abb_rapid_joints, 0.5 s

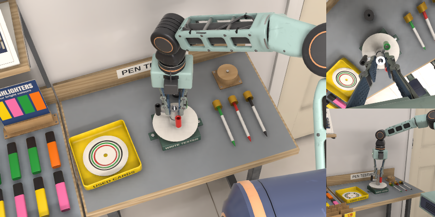R joints 20 52 60 91 -48 66 69, 543 169 111, 0 0 -100, -31 -95 0, 21. Torso joints 310. Base. Camera -150 302 1159, 55 -8 -83, -23 -97 -6
MoveAbsJ [19.9,52.0,59.8,90.9,-48.1,65.9,69.4], vmax, fine, tool0;
g_MoveTo 21.5;
Set_torso [309.7];
Set_base [0.0,0.0,0.0];

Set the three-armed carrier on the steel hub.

MoveAbsJ [19.9,52.0,59.8,91.0,-48.1,65.8,69.4], vmax, fine, tool0;
g_MoveTo 33.6;
